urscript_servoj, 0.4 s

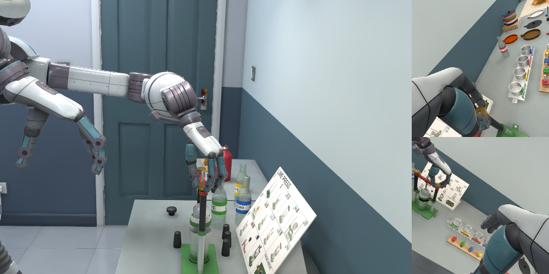R joints -1 65 59 129 79 -97 17, 432 -541 445, 0 0 -100, 100 0 0, 119, tips 21 -14 152, 30 130 154, 6 130 155. L joints 101 11 -84 88 60 -65 38, 731 -240 291, 1 1 -100, -74 67 0, 17, tips 27 -39 153, 30 -77 154, 5 -76 153. Torso joints 510. Base. Camera 658 -1318 702, 7 97 -25, 100 -6 4
servoj([-0.0252, 1.1302, 1.0238, 2.2532, 1.3772, -1.7007, 0.2943]) # right
rq_move(0) # right
set_thumb([0.021, -0.014, 0.152]) # right
set_index([0.030, 0.130, 0.154]) # right
set_middle([0.006, 0.130, 0.155]) # right
servoj([1.7692, 0.1987, -1.4602, 1.5434, 1.0505, -1.1287, 0.6663]) # left
rq_move(218) # left
set_thumb([0.027, -0.039, 0.153]) # left
set_index([0.030, -0.077, 0.154]) # left
set_middle([0.005, -0.076, 0.153]) # left
set_torso([0.510])
set_base([0.000, 0.000, 0.0000])

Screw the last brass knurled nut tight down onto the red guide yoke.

servoj([-0.0246, 1.1315, 1.0242, 2.2529, 1.3779, -1.7013, 0.2949]) # right
servoj([1.7395, 0.2031, -1.3986, 1.4250, 1.4101, -1.0383, -0.0349]) # left
rq_move(255) # left
set_thumb([0.021, -0.065, 0.144]) # left
set_index([0.029, -0.058, 0.147]) # left
set_middle([0.006, -0.070, 0.151]) # left
set_base([0.000, 0.000, -0.0001])
